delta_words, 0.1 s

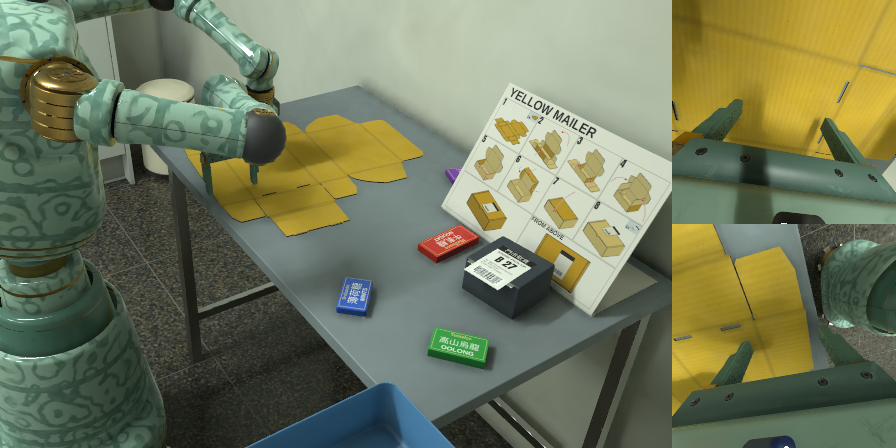R -204 828 1365, 2 100 1, -89 2 -45, 92. L -157 827 1539, -2 100 2, -45 -3 89, 110. Base. Camera 864, 2 56 83, 100 -3 0

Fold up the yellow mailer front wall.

R right 2 down 20 away 1 tipaway 0 L right 1 down 21 tipaway 0 B500500500
